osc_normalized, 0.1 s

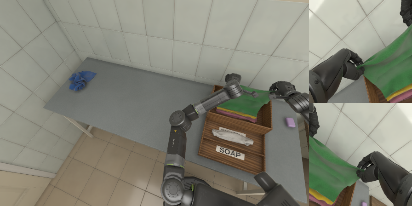R 703 -164 280, 35 4 -94, 93 9 35, 3, tips 16 42 122, 21 60 125, 4 59 125, -12 55 122, -28 57 109. L 703 45 264, 35 -3 -94, -93 8 -35, 6, tips 16 -41 121, 21 -62 125, 4 -63 125, -12 -58 121, -28 -60 109. Base. Camera 8 235 1010, 48 25 -84, 36 -93 -7

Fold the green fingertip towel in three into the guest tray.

[0.023, 0.002, -0.023, 0.002, -0.021, 0.000, 1.00, 0.000, 0.000, 0.000, 0.000, 0.000, 0.000, 0.000, 0.000, 0.000, 0.000, 0.000, 0.000, 0.000, 0.000, 0.000, 0.024, 0.001, -0.023, -0.004, -0.023, 0.000, 1.00, 0.000, 0.000, 0.000, 0.000, 0.000, 0.000, 0.000, 0.000, 0.000, 0.000, 0.000, 0.000, 0.000, 0.000, 0.000, 0.000, 0.000, 0.000]
